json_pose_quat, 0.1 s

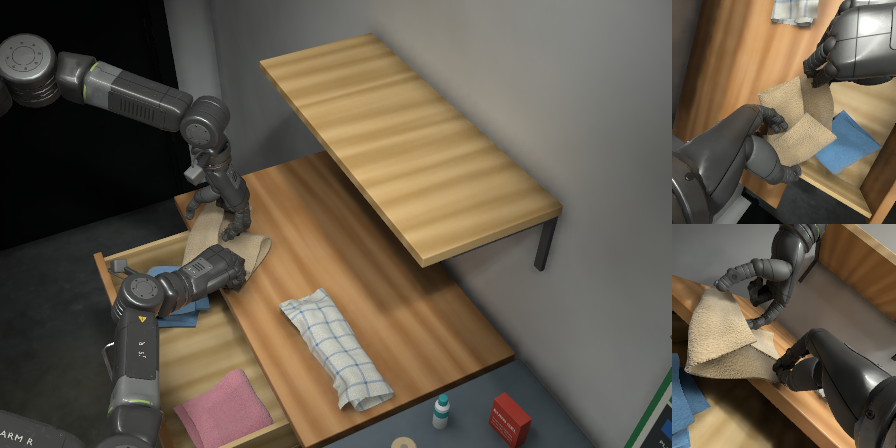R 585 -9 797, 51 19 -84, 79 29 55, 0, tips 15 44 123, 24 48 125, 7 48 125, -10 43 56, -22 42 51. L 588 115 828, -45 29 -84, -71 45 54, 64, tips 15 -8 124, 24 -86 125, 6 -89 125, -10 -40 66, -21 -39 60. Base. Camera 348 -911 1771, 32 66 -68, 89 -45 -1
{"right": {"position": [0.585, -0.009, 0.797], "rotation": [0.163, 0.550, 0.785, 0.233], "gripper": 0.000, "thumb": [0.015, 0.044, 0.123], "index": [0.024, 0.048, 0.125], "middle": [0.007, 0.048, 0.125], "ring": [-0.010, 0.043, 0.056], "little": [-0.022, 0.042, 0.051]}, "left": {"position": [0.588, 0.115, 0.828], "rotation": [0.134, 0.461, -0.842, -0.246], "gripper": 0.064, "thumb": [0.015, -0.008, 0.124], "index": [0.024, -0.086, 0.125], "middle": [0.006, -0.089, 0.125], "ring": [-0.010, -0.040, 0.066], "little": [-0.021, -0.039, 0.060]}, "base": [0.000, 0.000, 0.000]}

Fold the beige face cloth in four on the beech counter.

{"right": {"position": [0.586, -0.009, 0.794], "rotation": [0.162, 0.550, 0.786, 0.232], "gripper": 0.001, "thumb": [0.017, 0.061, 0.115], "index": [0.020, 0.037, 0.119], "middle": [0.005, 0.039, 0.119], "little": [-0.022, 0.042, 0.052]}, "left": {"position": [0.590, 0.114, 0.828], "rotation": [0.140, 0.467, -0.837, -0.251], "gripper": 0.056, "thumb": [0.015, -0.013, 0.124], "index": [0.024, -0.081, 0.125], "middle": [0.006, -0.084, 0.125], "little": [-0.022, -0.039, 0.059]}}
